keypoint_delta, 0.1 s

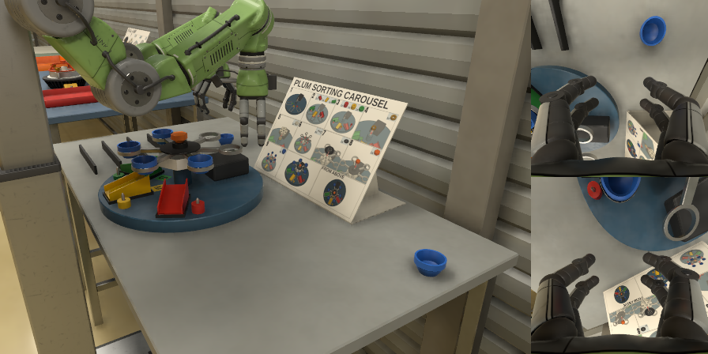R -30 292 951, -1 100 0, -4 0 100, 66, tips 19 -41 147, 18 41 147, -18 41 146, -18 -41 146. L -159 326 1356, 0 100 0, 85 0 53, 66, tips 18 41 147, 18 -40 146, -18 -40 146, -18 41 147. Base. Camera 489, 0 39 92, 100 0 0

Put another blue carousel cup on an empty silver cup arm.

R498499499501501504502501495t500500500i500500500m500500500r500499500 L498499499498499498506500502t500500500i500500500m500500500r500500500 B513494500
